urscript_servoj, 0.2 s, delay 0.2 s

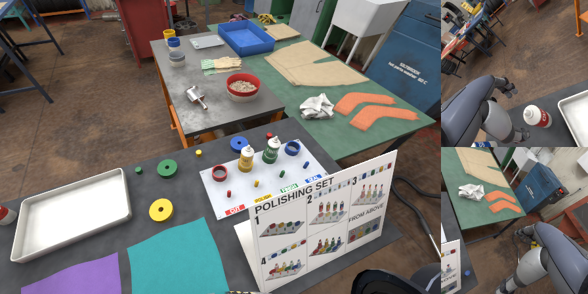R joints 109 114 -69 122 -102 99 -143, 290 -559 1262, 0 0 -100, 79 -61 0, 96, tips 15 -12 123, 21 106 124, 4 106 125, -13 107 122, -28 104 102. L joints 72 101 -92 88 80 -35 22, 410 678 1016, 0 0 -100, -89 -46 0, 68, tips 15 -5 124, 24 -88 125, 7 -89 126, -10 -40 66, -22 -39 59. Torso joints 798. Base. Head -6 51. Camera 125 -8 1503, 62 -6 -78, -10 -99 0
servoj([1.9103, 1.9959, -1.1983, 2.1211, -1.7804, 1.7359, -2.4956]) # right
rq_move(0) # right
set_thumb([0.015, -0.012, 0.123]) # right
set_index([0.021, 0.106, 0.124]) # right
set_middle([0.004, 0.106, 0.125]) # right
set_ring([-0.013, 0.107, 0.122]) # right
set_little([-0.028, 0.104, 0.102]) # right
servoj([1.2575, 1.7584, -1.5997, 1.5283, 1.4043, -0.6177, 0.3880]) # left
rq_move(74) # left
set_thumb([0.015, -0.005, 0.124]) # left
set_index([0.024, -0.088, 0.125]) # left
set_middle([0.007, -0.089, 0.126]) # left
set_ring([-0.010, -0.040, 0.066]) # left
set_little([-0.022, -0.039, 0.059]) # left
set_torso([0.798])
set_base([0.000, 0.000, 0.0000])
set_head([-0.1003, 0.8977])

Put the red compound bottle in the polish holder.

servoj([1.2165, 1.7277, -1.6511, 1.5080, 1.3774, -0.5303, 0.4349]) # left
rq_move(72) # left
set_index([0.024, -0.089, 0.125]) # left
set_little([-0.021, -0.039, 0.060]) # left
set_base([0.000, 0.000, 0.0002])
